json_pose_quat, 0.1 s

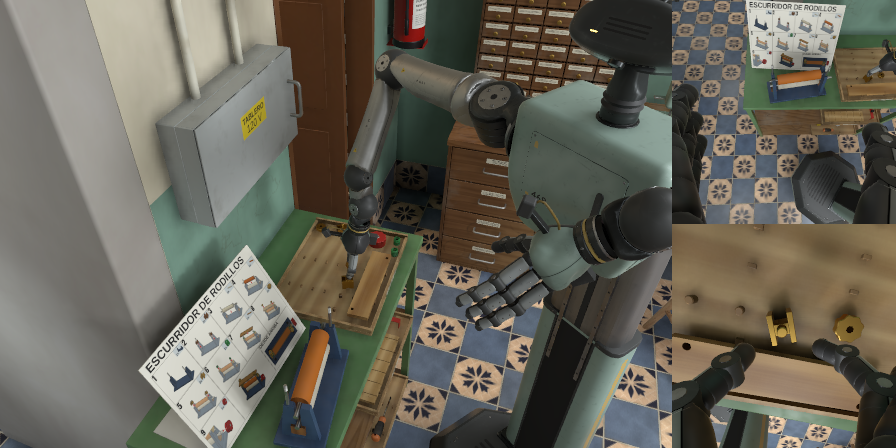R 273 -517 90, 12 -13 -98, -55 -83 5, 46, tips 0 -33 145, 23 102 129, 0 31 147, -23 95 135. L 414 88 621, 40 -62 -68, -85 -53 -2, 126, tips 0 76 145, 23 -74 147, 0 -74 147, -23 -74 147. Base. Camera 890 467 1195, -39 -67 -63, -85 53 -3
{"right": {"position": [0.273, -0.517, 0.090], "rotation": [0.047, 0.955, -0.284, 0.075], "gripper": 0.046, "thumb": [0.000, -0.033, 0.145], "index": [0.023, 0.102, 0.129], "middle": [0.000, 0.031, 0.147], "ring": [-0.023, 0.095, 0.135]}, "left": {"position": [0.414, 0.088, 0.621], "rotation": [0.186, 0.800, -0.446, 0.357], "gripper": 0.126, "thumb": [0.000, 0.076, 0.145], "index": [0.023, -0.074, 0.147], "middle": [0.000, -0.074, 0.147], "ring": [-0.023, -0.074, 0.147]}, "base": [0.000, 0.000, 0.000]}

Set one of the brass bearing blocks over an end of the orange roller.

{"right": {"position": [0.276, -0.520, 0.066], "rotation": [0.048, 0.961, -0.259, 0.082], "gripper": 0.040, "thumb": [0.000, -0.029, 0.145], "index": [0.023, 0.103, 0.129], "middle": [0.000, 0.027, 0.147], "ring": [-0.023, 0.103, 0.129]}, "left": {"position": [0.415, 0.088, 0.621]}}
